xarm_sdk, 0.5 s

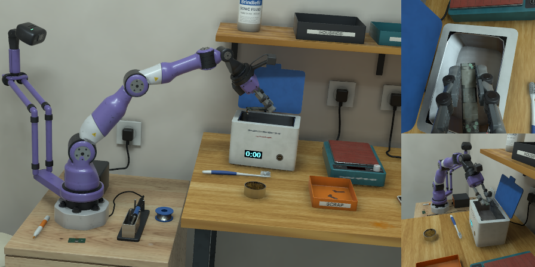R 469 -232 927, 66 -26 -71, -56 -80 -22, 18. Camera -882 -1483 1432, 63 71 -31, 76 -64 6
arm.set_servo_cartesian([468.8, -232.2, 926.8, -162.8, -42.3, -46.6])
arm.set_gripper_position(185)

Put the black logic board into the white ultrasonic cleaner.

arm.set_servo_cartesian([479.6, -221.4, 925.8, -161.3, -41.9, -46.1])
arm.set_gripper_position(0)
